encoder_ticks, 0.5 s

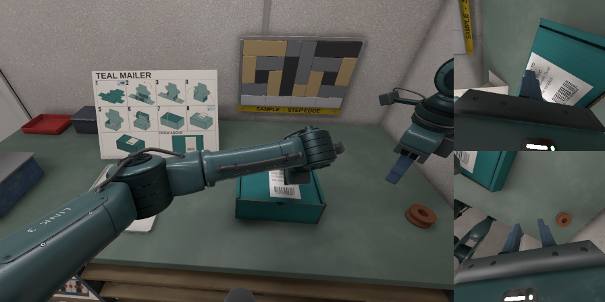R joints 104 64 -99 100 96 -92 -8, 458 -335 1064, 2 0 -100, 70 -72 1, 35. L joints 72 -11 -82 66 31 -86 -10, 556 -128 978, 62 4 -79, -79 -6 -62, 0. Torso joints 447. Base. Camera 115 5 1386, 77 4 -63, 5 -100 0
3227,2771,927,3189,3143,1004,1960,35,2865,1919,1119,2803,2405,1064,1933,0,447,0,0,2048

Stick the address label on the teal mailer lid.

3228,2772,927,3192,3143,1003,1962,35,2876,1957,1139,2877,2426,1030,1913,0,447,0,0,2048
